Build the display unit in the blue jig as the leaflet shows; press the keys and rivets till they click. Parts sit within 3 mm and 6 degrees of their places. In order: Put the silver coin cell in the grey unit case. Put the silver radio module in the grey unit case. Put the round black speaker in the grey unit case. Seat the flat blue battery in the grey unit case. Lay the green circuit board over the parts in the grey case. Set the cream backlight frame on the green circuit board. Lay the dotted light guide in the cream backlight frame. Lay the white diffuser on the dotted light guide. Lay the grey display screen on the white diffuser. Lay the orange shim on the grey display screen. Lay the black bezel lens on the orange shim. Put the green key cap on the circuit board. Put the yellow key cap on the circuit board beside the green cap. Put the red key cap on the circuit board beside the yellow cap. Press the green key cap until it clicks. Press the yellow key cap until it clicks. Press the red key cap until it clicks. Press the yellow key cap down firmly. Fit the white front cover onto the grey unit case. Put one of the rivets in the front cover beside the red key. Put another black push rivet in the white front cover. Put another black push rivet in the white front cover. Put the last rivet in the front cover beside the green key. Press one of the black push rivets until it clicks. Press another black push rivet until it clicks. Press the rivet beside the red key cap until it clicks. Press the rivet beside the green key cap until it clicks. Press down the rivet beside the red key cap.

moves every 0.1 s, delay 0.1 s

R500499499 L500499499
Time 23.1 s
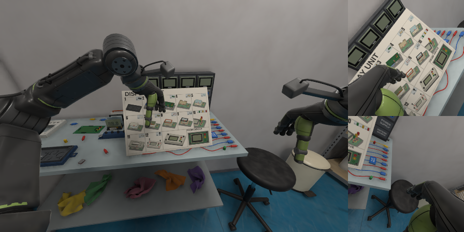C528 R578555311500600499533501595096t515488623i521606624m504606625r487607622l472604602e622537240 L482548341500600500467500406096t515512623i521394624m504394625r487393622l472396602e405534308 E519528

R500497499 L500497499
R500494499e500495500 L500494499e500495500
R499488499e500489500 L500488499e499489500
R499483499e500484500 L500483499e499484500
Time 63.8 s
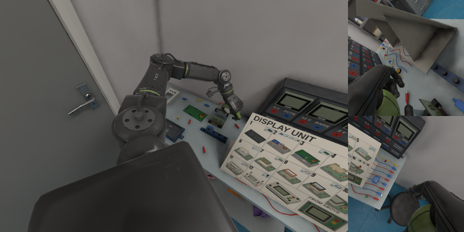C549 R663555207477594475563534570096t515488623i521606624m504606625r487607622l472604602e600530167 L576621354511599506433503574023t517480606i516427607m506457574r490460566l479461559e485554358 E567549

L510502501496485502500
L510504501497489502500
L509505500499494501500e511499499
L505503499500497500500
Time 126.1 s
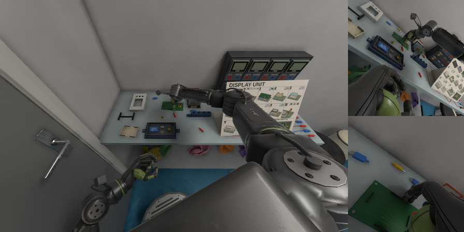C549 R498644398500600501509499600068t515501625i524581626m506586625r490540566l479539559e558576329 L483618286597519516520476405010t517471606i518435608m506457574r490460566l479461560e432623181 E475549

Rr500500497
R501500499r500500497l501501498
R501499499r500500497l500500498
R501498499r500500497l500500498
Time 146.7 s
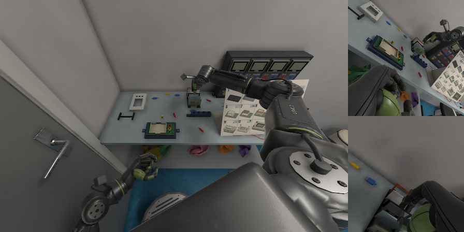C550 R530620404500600505498495600014t515533624i523561626m506561625r490540566l479539559e585562323 L483618286597519516520476405010t517471606i518435608m506457574r490460566l479461560e432623181 E475549

hold
R500507498500501500500
R501516498
R502519499
R501517499
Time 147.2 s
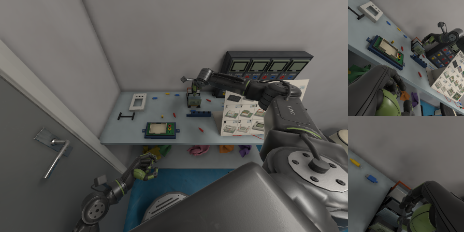C550 R531624404500600505499495600014t515533624i523561626m506561625r490540566l479539559e585563323 L483618286597519516520476405010t517471606i518435608m506457574r490460566l479461560e432623181 E475549

R500515498
R500512498500500500500
R500506499
hold
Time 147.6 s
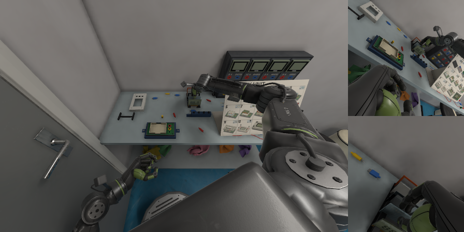C550 R531631404500600505499495600013t515533624i523561626m506560625r490540566l479539559e584566322 L483618286597519516520476405010t517471606i518435608m506457574r490460566l479461560e432623181 E475549

hold
Rt500505500i500494500m500495500
hold
Rt500505500i500493499m500495500
Rt500505500i500493499m500495500
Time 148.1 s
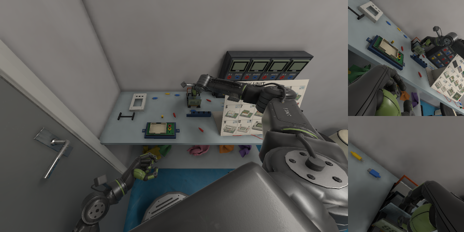C550 R531631404500600505499495600006t515536624i524557626m506557625r490540566l479539559e584567322 L483618286597519516520476405010t517471606i518435608m506457574r490460566l479461560e432623181 E475549

Rt500504500m500495500
Rt500501500i500499500m500499500
Rt501505498i499499499m500499499r500500498l500500499
Rt501506497r500500497l501500497
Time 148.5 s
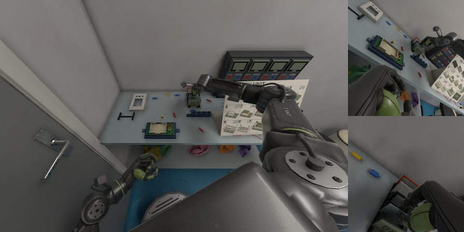C550 R531631404500600505499495600001t515537625i524553626m506553626r490540566l479539559e584566322 L483618286597519516520476405010t517471606i518435608m506457574r490460566l479461560e432623181 E475549

R499497499t501508498i499496499m500496499
R499491499i499495499r500500497
R499484499t500506499r500500497l500500498
R500477498t500507498m500497498e504489500
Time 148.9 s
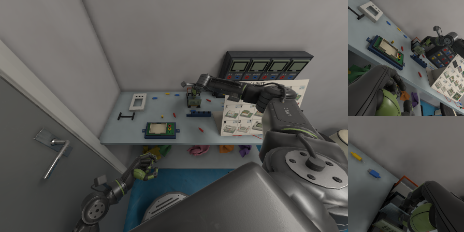C550 R531629404500600505499495600000t515539625i524553626m506553626r490540563l479539556e585565322 L483618286597519516520476405010t517471606i518435608m506457574r490460566l479461560e432623181 E475549

R500473499r500501498l500501498
R500470499
R500469499
R499471499r499501498
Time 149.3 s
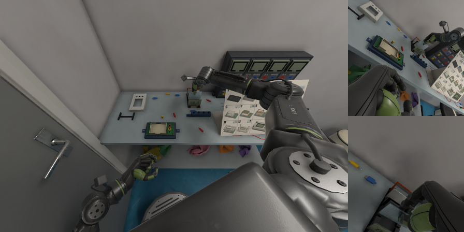C550 R531620404500600505499495600000t515539625i524553626m507553626r490541560l479540554e586562322 L483618286597519516520476405010t517471606i518435608m506457574r490460566l479461560e432623181 E475549

R499476499
R500486498
hold
R499499499
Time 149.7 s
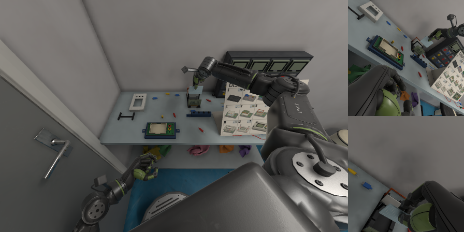C550 R531610404500600505499495600000t515539625i524553626m507553626r490542559l479540554e587559322 L483618286597519516520476405010t517471606i518435608m506457574r490460566l479461560e432623181 E475549

hold
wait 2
R491498492497499500500
R482498486493497499500
R471498479489495497500
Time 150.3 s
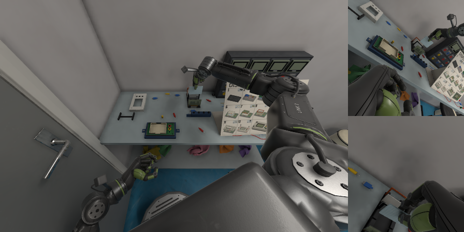C550 R528610402500600502498498600000t515539625i524553626m507553626r490542559l479540554e585559323 L483618286597519516520476405010t517471606i518435608m506457574r490460566l479461560e431623181 E475549

R465499474486494496500e477494513
R461499471484493496500
R461499471483493496500
R461499471483493496500
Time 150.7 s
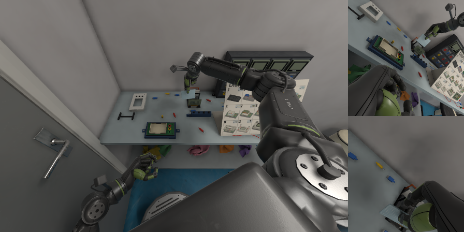C550 R514610390507598480489520597000t515539625i524553626m507553626r490542559l479540554e573557329 L483618286597519516520476405010t517471606i518435608m506457574r490460566l479461560e432623181 E475549

R460499470484493496500
R460499469484493496500
R460500470484493496500
R460500470484493495500e455498506
